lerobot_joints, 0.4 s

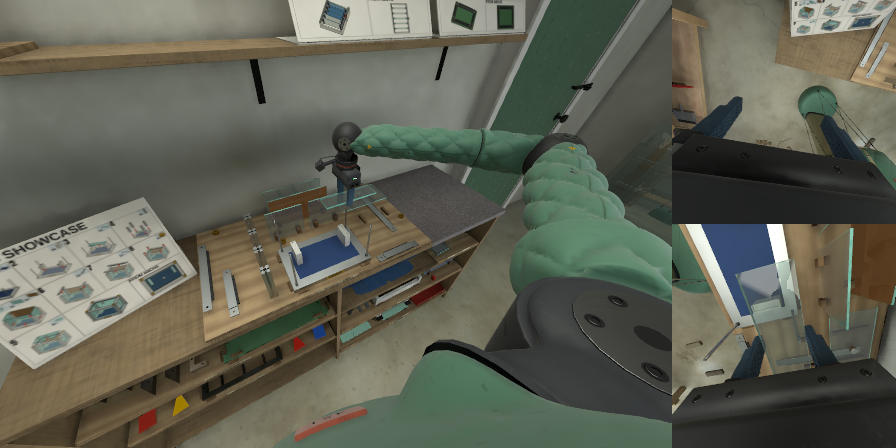R joints 81 65 -84 116 -95 89 -40, 684 -353 1066, 0 0 -100, 100 0 0, 55. L joints 24 112 -2 113 118 -102 21, 496 601 1434, 0 0 -100, 0 -100 0, 110. Torso joints 776. Base. Head -27 43. Camera 133 -36 1539, 64 -33 -69, -45 -89 0
{"right_j1.pos": 80.8, "right_j2.pos": 64.8, "right_j3.pos": -84.3, "right_j4.pos": 115.7, "right_j5.pos": -94.9, "right_j6.pos": 89.1, "right_j7.pos": -39.5, "right_grip.pos": 50, "left_j1.pos": 23.8, "left_j2.pos": 112.3, "left_j3.pos": -2.2, "left_j4.pos": 113.1, "left_j5.pos": 118.3, "left_j6.pos": -101.6, "left_j7.pos": 20.9, "left_grip.pos": 100, "t1.pos": 775.6, "forward.pos": 0.0, "left.pos": 0.0, "turn_left.pos": 0.0, "pan.pos": -26.9, "tilt.pos": 43.3}

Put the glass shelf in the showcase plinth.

{"right_j1.pos": 80.7, "right_j2.pos": 57.7, "right_j3.pos": -85.1, "right_j4.pos": 120.6, "right_j5.pos": -96.0, "right_j6.pos": 89.6, "right_j7.pos": -27.6, "right_grip.pos": 41, "left_j1.pos": 23.9, "left_j2.pos": 112.3, "left_j3.pos": -2.2, "left_j4.pos": 113.2, "left_j5.pos": 118.3, "left_j6.pos": -101.6, "left_j7.pos": 21.0, "left_grip.pos": 100, "t1.pos": 775.4, "forward.pos": -0.1, "left.pos": 0.0, "turn_left.pos": 0.0, "pan.pos": -26.8, "tilt.pos": 43.3}
